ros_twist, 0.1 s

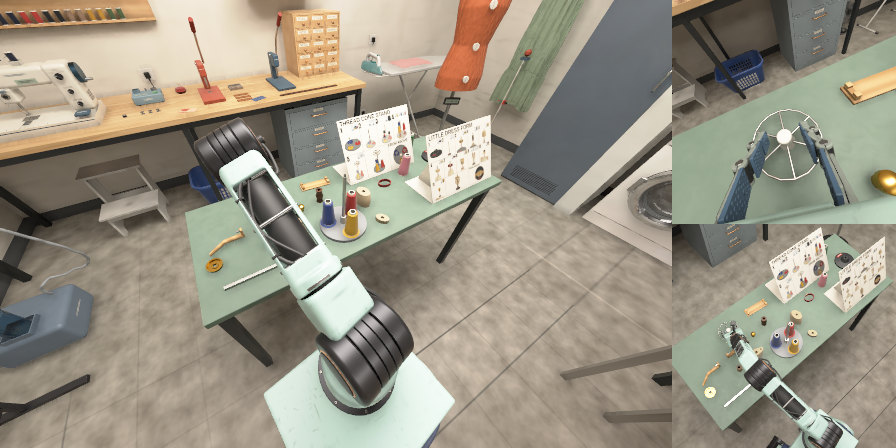R 762 -148 51, 66 -24 -71, -34 -94 0, 54. Base. Camera -17 87 705, 53 -41 -74, -61 -79 0

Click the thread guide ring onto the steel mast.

twist: {linear: {x: 0.009, y: 0.000, z: -0.007}, angular: {x: 0.00, y: 0.00, z: 0.00}}
gripper: {position: 0.054}
cmd_vel: {linear: {x: 0.000, y: 0.000}, angular: {z: 0.00}}
